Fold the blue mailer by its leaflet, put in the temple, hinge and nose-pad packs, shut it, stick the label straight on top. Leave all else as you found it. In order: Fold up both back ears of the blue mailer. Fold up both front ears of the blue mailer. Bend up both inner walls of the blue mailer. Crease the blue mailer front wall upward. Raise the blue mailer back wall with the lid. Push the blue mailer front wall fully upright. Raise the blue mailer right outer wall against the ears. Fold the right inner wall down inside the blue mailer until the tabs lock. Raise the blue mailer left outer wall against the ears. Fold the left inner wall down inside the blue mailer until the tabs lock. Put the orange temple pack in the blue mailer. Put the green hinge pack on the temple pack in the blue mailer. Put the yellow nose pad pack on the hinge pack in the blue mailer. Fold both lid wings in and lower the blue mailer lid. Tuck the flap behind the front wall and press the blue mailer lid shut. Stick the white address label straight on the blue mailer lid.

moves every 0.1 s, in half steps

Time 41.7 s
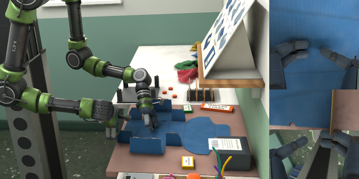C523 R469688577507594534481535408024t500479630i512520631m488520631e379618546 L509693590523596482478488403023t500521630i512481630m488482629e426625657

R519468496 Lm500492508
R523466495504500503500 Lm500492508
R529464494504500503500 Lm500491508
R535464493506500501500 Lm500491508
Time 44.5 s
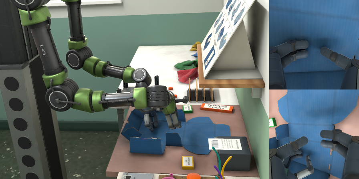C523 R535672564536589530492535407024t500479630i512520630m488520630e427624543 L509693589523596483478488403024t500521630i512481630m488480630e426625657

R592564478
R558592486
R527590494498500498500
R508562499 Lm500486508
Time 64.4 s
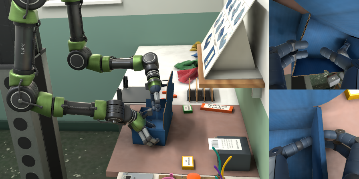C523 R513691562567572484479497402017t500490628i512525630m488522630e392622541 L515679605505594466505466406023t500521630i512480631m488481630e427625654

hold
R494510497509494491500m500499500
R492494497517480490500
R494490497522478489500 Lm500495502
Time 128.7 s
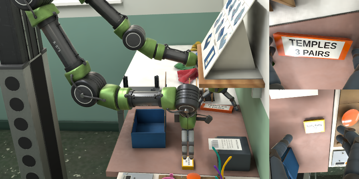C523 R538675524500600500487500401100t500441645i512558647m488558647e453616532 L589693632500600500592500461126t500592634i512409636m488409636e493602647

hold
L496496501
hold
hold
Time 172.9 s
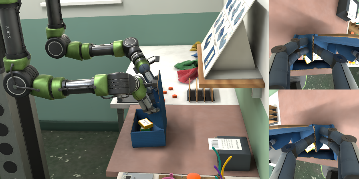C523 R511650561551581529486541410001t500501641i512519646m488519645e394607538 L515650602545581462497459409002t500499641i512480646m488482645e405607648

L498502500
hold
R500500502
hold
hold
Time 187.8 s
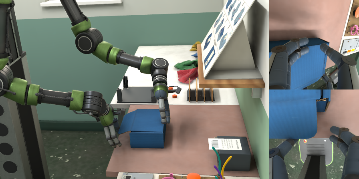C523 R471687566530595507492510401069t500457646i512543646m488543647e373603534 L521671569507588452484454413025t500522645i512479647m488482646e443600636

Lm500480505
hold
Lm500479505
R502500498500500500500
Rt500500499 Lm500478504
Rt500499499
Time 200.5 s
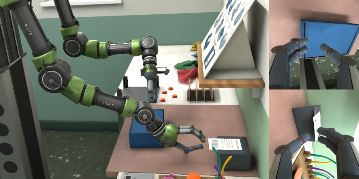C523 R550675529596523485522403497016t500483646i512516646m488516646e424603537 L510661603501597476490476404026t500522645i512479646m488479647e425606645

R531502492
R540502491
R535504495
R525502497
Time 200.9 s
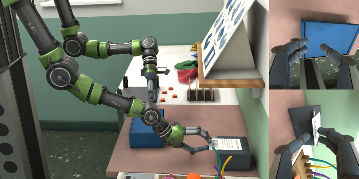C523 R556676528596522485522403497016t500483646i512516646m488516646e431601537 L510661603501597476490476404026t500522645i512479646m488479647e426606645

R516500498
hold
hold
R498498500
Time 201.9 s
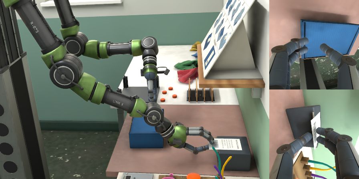C523 R558676527596523485522403497008t500487646i512512646m488512646e435600537 L510661603501597476490476404026t500522645i512479646m488479647e425606645

Rt500505500i500495500m500495500
Rt500505500i500495500m500495500
Rt500505500i500495500m500495500
Rt500502499i500499499m500499499
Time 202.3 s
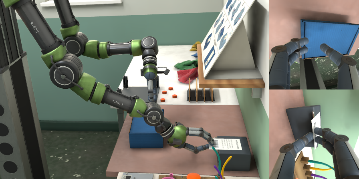C523 R558676527596523485522403497000t500492646i512508647m488508647e435600536 L510661603501597476490476404026t500522645i512479646m488479647e425606645

Rt500503498i500498499m500498499
hold
Rt500505498i500497499m500496499
hold
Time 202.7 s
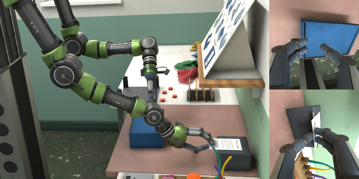C523 R558676527596523485522403497000t500492645i512508647m488508647e435600537 L510661603501597476490476404026t500522645i512479646m488479647e426606645

Rt500504499
hold
hold
R498492500
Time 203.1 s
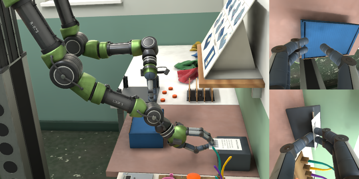C523 R558676527596523485522403497000t500492646i512508647m488508647e435600537 L510661603501597476490476404026t500522645i512479646m488479647e425606645

R494480501
R475452503
R453426508500500502500
R424414512501500504500
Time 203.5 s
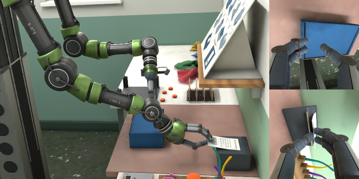C523 R555670528596523485523403497000t500493646i512507646m488507647e427603537 L510661603501597476490476404026t500522645i512479646m488479647e425606645

R409414518501500504500
R399428529501500506500
R399442543501500506500
R403460561501498506500
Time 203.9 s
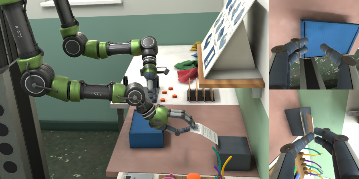C523 R539658532595527486527404496000t500493646i512507646m488507647e407607537 L510661603501597476490476404026t500522645i512479646m488479647e426606645

R409476576501498506500
R415486589501496506500
R418492596
R420496598501496504500
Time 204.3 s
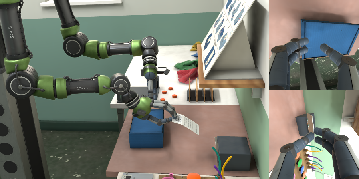C523 R525655546594531487531405496000t500493646i512507646m488507647e394607536 L510661603501597476490476404026t500522645i512479646m488479647e426606645

R420498598501496506500
R420498596501496506500
R420498596501496506500
R420500596501496506500
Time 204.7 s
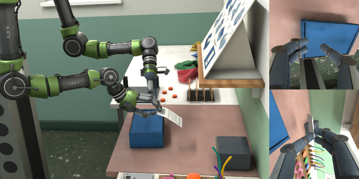C523 R512654562593534489534406496000t500493646i512507646m488507647e388606532 L510661603501597476490476404026t500522645i512479646m488479647e426606645

R423502592501496506500
R425520579501496510500
R430538557500498514500
R437556536502498516500
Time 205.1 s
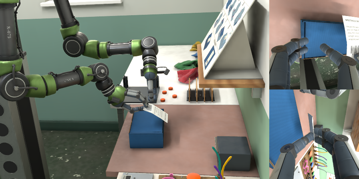C523 R499657576591539490539408496000t500493646i512507646m488507647e387606528 L510661603501597476490476404026t500522645i512479646m488479647e426606645

R445566519504500519500
R456564508502500516500
R467554504502500514500
R477540503502498512500
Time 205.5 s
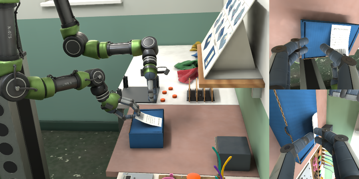C523 R491668578587548491548412495000t500493646i512507646m488507647e388606527 L510661603501597476490476404026t500522645i512479646m488479647e426606645

R486526502
R492514501
R496506499500500502500
hold
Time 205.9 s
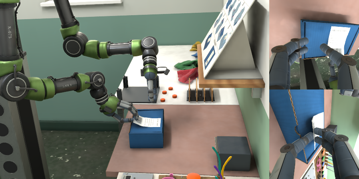C523 R490672578586551492551414495000t500493646i512507646m488507647e388606527 L510661603501597476490476404026t500522645i512479646m488479647e426606645

hold
hold
L494504467
L493508432
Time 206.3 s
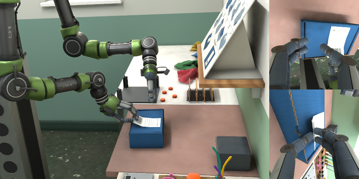C523 R490672578585551492551414495000t500493646i512507646m488507647e388606527 L510661602501597476490476404026t500522645i512479646m488479647e426606645

L493510404
Ri500497499m500498499 L492510396
L490510396
L492512398
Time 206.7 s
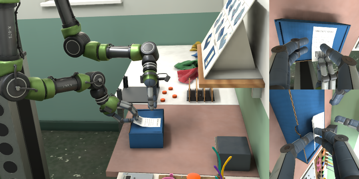C523 R490672578585551492551414495000t500493646i512507646m488507647e388606527 L509663586501597476490476403026t500522645i512479646m488479647e428605642

L492526410
L494540428
L496544455
L497540477
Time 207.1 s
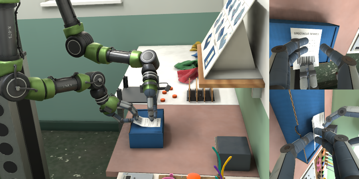C523 R490672578585551492551414495000t500493646i512507646m488507647e388606527 L508669573501597476490476403026t500522645i512479646m488479647e432604638

L499532494
L498528500
L498522502
Lm500497501
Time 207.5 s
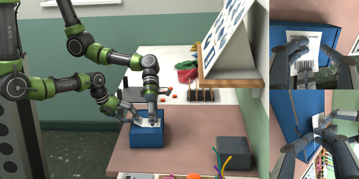C523 R490672578585551491551414495000t500492646i512507646m488507647e388606528 L508673572501597476490476403023t500522645i512481645m488482645e433603637

Lm500496502
Li500496502m500494502
Li500495503m500493503
hold
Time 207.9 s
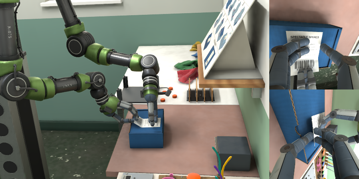C523 R490672578585551491551414495000t500492646i512507646m488507647e388606528 L508673572501597476490476403023t500522645i512482645m488483645e433603637

Li500494503m500492503
Li500494504m500491504
R498496500t500502499i500499500m500499500
R500494500t500499500i500499500m500499500 Li500493504m500490504
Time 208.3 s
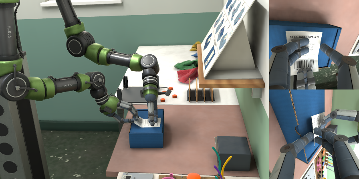C523 R490672578585551491551414495000t500492646i512507646m488507647e388606528 L508673572501597476490476403024t500522645i512481645m488482645e433603637

R502492500t500498500i500502500m500502500 Li500493504m500490504
R502492500t500497500i500503500m500503500 Lm500489504
R504492501t500497500i500505500m500505500 Li500492504
R504492501t500493499i500508500m500508500
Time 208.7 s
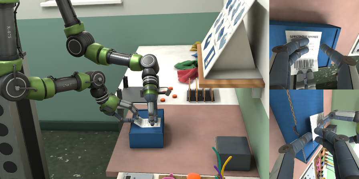C523 R490671578585551492551414495004t500488647i512509646m488509647e388606528 L508672572501597476490476403024t500522645i512480646m488481646e433603637

R504492499t500489498i500510500m500510500 Lm500488503
R504492499t500490498 Li500492503
R504492499t500493498 Lm500488503
Lm500487503
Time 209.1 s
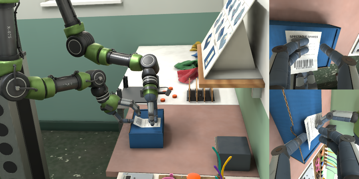C523 R491669578586551492551414495025t500476645i512518646m488518647e388606528 L508672571501597476490476403025t500522645i512480646m488481646e433603637

Rt500500499 Li500491503
Rt500502500
R498500500t500503500 Lm500486503
Rt500504500 Li500491503
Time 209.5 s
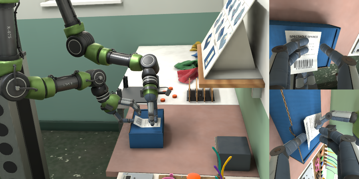C523 R491669578586551492551414495026t500476645i512519647m488519647e388606528 L508672571501597476490476403025t500522645i512480646m488480646e433603637

R498500500t500504500
R494500501t500504500 Li500491503m500486503
R490500501
R486500502t500503500 Lm500485503
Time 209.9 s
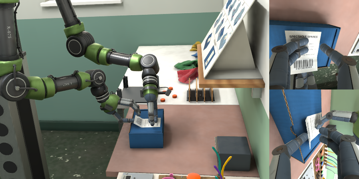C523 R490669578586551492551414495023t500478646i512519647m488519647e388606528 L508672571501597476490476403025t500522645i512479646m488480646e433603637

R482498502 Li500490503
R479498503t500504499
R477498503
R475498503t500505498 Lm500485503
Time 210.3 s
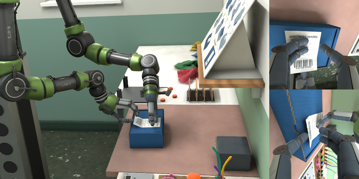C523 R488670578586551491551414495022t500480646i512519647m488519647e387605526 L508672571501597476490476403025t500522645i512479646m488480646e433604637

R480498501t500501499 Lm500485503
R490500501t500499500 Lm500485503
hold
hold
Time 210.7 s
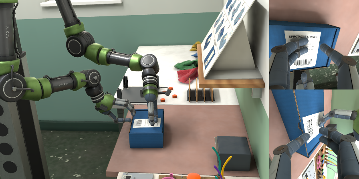C523 R485669579585551492551414495021t500481645i512519647m488519647e386605525 L508672571502597476490476403026t500522645i512479646m488479646e433603637

Rt500499500 Lm500485503
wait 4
R504502501 Lm500484504
hold
hold
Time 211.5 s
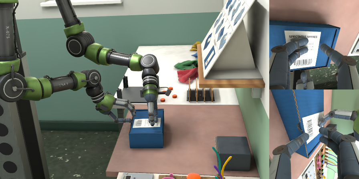C523 R486669579586551492551414495022t500480645i512519647m488519647e386605525 L508672571502597476490476403026t500522645i512479646m488479646e433603637

hold
R465496491t500496500i500504500m500504500
R433488475t500488500i500512500m500512500
R424480447t500482500i500518500m500519500 Li500490504
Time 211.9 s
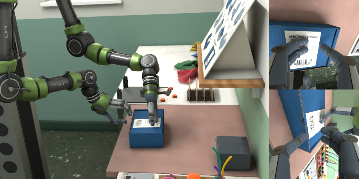C523 R479668576585551492551414495035t500473645i512525647m488525647e384604522 L508672571501597476490476403026t500522645i512479646m488479646e433603637

R442472419t500485500 L495516503
R467468401 L495502505m500483504
R485464391 L489486505
R493464390i500502500 L471476508m500485503
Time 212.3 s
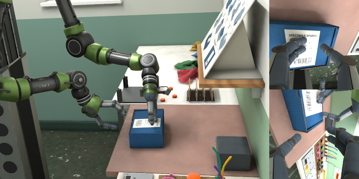C523 R474663560585552492551414495059t500461645i512537647m488538647e370599514 L508671571501597476490476403033t500522645i512473650m488471649e433604637

R493464390 L450474511i500495500m500490501
R491462390 L432486511i500504498m500502499
R490464396 L424502510i500508497m500512497
R492474424 L443520506m500513497
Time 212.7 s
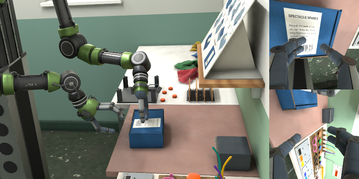C523 R473657542585552492551414495059t500461645i512538647m488538647e354594524 L497669573501597476490476403032t500522645i512475648m488471648e423606641

L467530506i500505498m500510498
R500496486 L490532503
L498528500
L500518500
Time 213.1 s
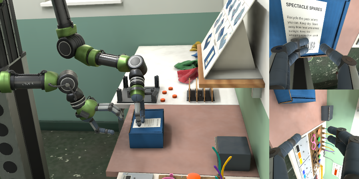C523 R472656539585551492551414495059t500461645i512538647m488538647e351593530 L495673573501597476490476403025t500522645i512480645m488480646e421606642

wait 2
Li500497502m500497502
Lm500496502
L498512498
Li500496503m500495503
Li500495503
R500500498 Lm500494503
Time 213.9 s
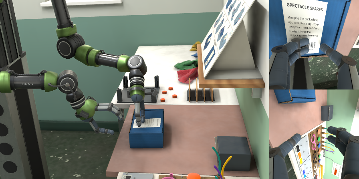C523 R472656539585551492551414495059t500461645i512538647m488538647e351593530 L495673573501597476490476403024t500522645i512481646m488481646e421606642

Li500495503
Li500494503m500494503
Lm500493503
hold
Li500494503
Lm500493503
L498508500t500508500i500484502m500483502
L498492500t500517500i500473501m500472501
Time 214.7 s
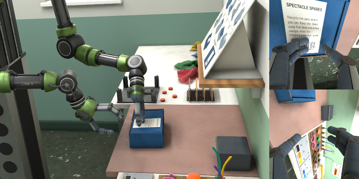C523 R472656538585551492551414495059t500461645i512538647m488538647e351593530 L495673573501597476490476403027t500523645i512480647m488480647e421606642

L497466504i500469500m500468500
L498432512i500471499m500471499
L502418533i500486498m500486498
L505428563i500505499m500505499
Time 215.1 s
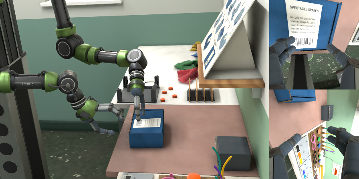C523 R473656538585551492551414495059t500461645i512538647m488538647e351593530 L495664574501597476490476403073t500538645i512449646m488449646e419606643

L510450592i500512500m500512500
L513466609i500512500m500512500
L515474615
L515480615i500503500
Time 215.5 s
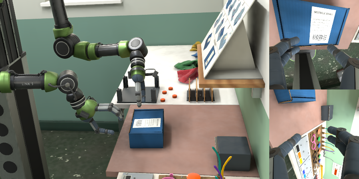C523 R472656538585551492551414495059t500461645i512538647m488538647e351593530 L497657591501597475490475404061t500539645i512461646m488460646e415607646

L517480615
L515480615
L514480617
L514480617
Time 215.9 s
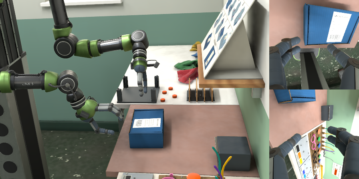C523 R472656538585551492551414495059t500461645i512538647m488538647e351593530 L500654610501597475490475404060t500539645i512462646m488461646e415607647

L513482597
L508488560
hold
hold
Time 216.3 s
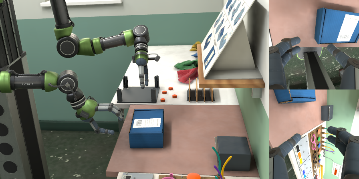C523 R472656539585551492551414495059t500461645i512538647m488538647e351593530 L501652622501597475490475404060t500539645i512462646m488461646e417607648

hold
L498500500
hold
hold
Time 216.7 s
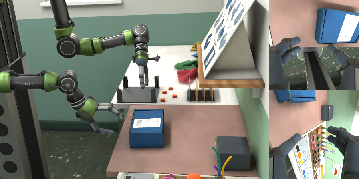C523 R472656538585551492551414495059t500461645i512538647m488538647e351593530 L501652622501597476490476404060t500539645i512462646m488461646e417607648

hold
hold
hold
hold
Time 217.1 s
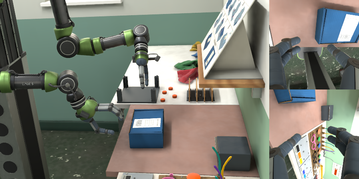C523 R472656538585551492551414495059t500461645i512538647m488538647e351593530 L501652622501597476490476404060t500539645i512462646m488461646e417607648

hold
hold
hold
hold
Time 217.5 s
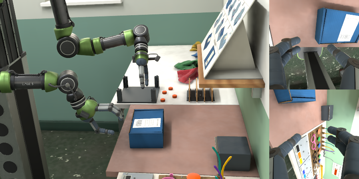C523 R472656538585551492551414495059t500461645i512538647m488538647e351593530 L501652622501597476490476404060t500539645i512462646m488461646e417607648

done
